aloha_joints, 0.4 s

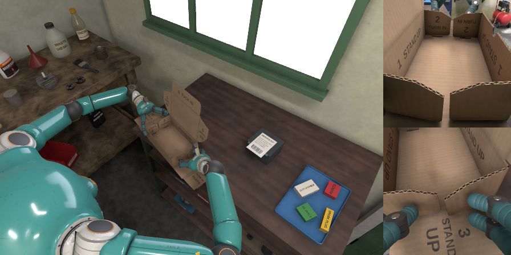R joints 73 78 -54 108 113 -37 52, 536 -139 864, 26 74 -62, 93 -36 -3, 52, tips 0 -39 145, 12 29 146, -12 30 146. L joints 78 49 -46 59 140 -78 -1, 585 95 866, -16 -94 -31, -98 18 -1, 126, tips 0 80 143, 12 -78 144, -12 -77 145. Torso joints 395. Base. Camera 111 -556 1735, 48 45 -75, 64 -76 -4
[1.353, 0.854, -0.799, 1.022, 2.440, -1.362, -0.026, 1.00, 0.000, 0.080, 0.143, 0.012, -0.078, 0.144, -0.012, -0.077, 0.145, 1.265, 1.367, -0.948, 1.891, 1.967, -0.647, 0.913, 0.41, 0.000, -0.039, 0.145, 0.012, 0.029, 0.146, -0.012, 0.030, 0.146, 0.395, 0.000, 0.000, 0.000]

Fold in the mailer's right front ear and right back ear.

[1.348, 0.842, -0.803, 1.006, 2.432, -1.364, -0.045, 0.99, 0.000, 0.054, 0.150, 0.012, -0.059, 0.150, -0.012, -0.055, 0.152, 1.319, 1.303, -0.981, 1.874, 1.897, -0.652, 0.976, 0.28, 0.000, -0.030, 0.145, 0.012, 0.023, 0.146, -0.012, 0.023, 0.146, 0.395, 0.000, 0.000, 0.000]
